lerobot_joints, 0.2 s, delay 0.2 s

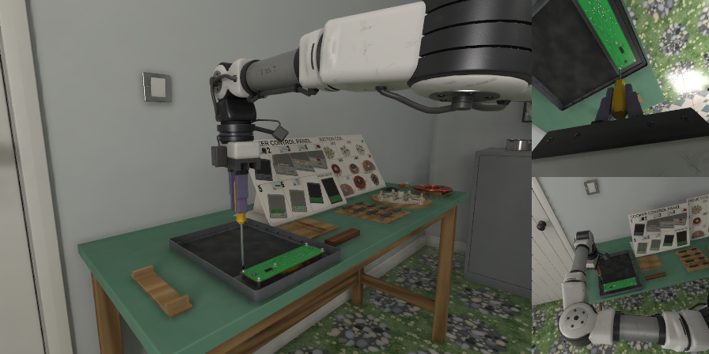R joints -57 97 88 92 83 91 99, 779 107 159, 0 0 -100, -73 68 0, 19. Torso joints 606. Base. Camera 529 595 299, 36 -92 -16, -93 -37 -2
{"j1.pos": -57.3, "j2.pos": 96.6, "j3.pos": 88.5, "j4.pos": 91.5, "j5.pos": 83.2, "j6.pos": 91.4, "j7.pos": 98.7, "grip.pos": 17, "t1.pos": 606.3, "forward.pos": 0.0, "left.pos": 0.0, "turn_left.pos": 0.0}

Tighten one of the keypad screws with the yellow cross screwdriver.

{"j1.pos": -56.9, "j2.pos": 95.0, "j3.pos": 87.5, "j4.pos": 91.3, "j5.pos": 84.4, "j6.pos": 92.3, "j7.pos": 148.8, "grip.pos": 8, "t1.pos": 606.1, "forward.pos": -0.1, "left.pos": 0.1, "turn_left.pos": 0.0}
